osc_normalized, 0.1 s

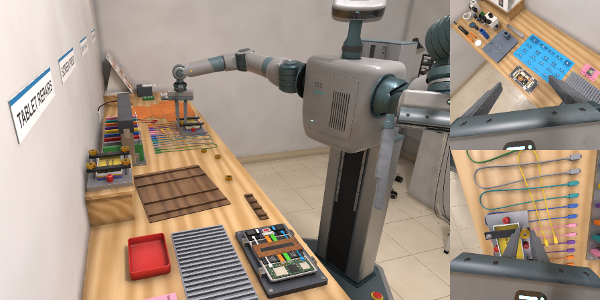R 267 -828 817, 0 1 -100, 84 -55 0, 26. L 576 538 1104, 41 25 -88, 52 -85 0, 128. Base. Camera 1042 697 1361, -53 -76 -39, -82 57 1

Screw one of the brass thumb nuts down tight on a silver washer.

[0.000, 0.000, 0.000, 0.000, 0.000, -0.024, 0.70, 0.000, 0.000, 0.000, 0.000, 0.000, 0.000, -1.00, 0.000, 0.000, 0.000]
